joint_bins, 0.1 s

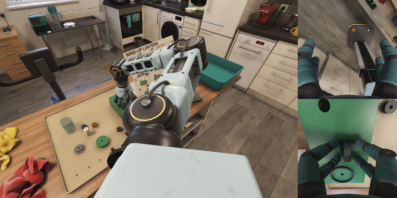R joints 77 115 -101 103 -90 66 123, 248 -587 81, 0 0 -100, 71 70 0, 27, tips 19 -22 131, 19 22 131, -19 22 131, -19 -22 131. L joints 125 68 -94 129 -61 104 -26, 329 226 344, 0 0 -100, 0 -100 0, 112, tips 19 66 131, 19 -66 131, -19 -66 131, -19 66 131. Torso joints 799. Base. Head -83 44. Camera 62 -83 623, 9 -71 -69, -99 -12 0

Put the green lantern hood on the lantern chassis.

128 128 128 128 128 128 128 49 128 132 128 128 125 128 128 125 128 128 132 128 128 128 128 128 128 128 128 255 128 128 128 128 128 128 128 128 128 128 128 128 128 128 128 128 128 128
